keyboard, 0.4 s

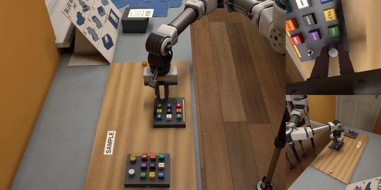R -6 831 896, 0 100 0, -100 0 7, 18. Base. Camera 885, -6 67 74, 100 9 0

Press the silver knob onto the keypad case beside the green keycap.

> f10 x18
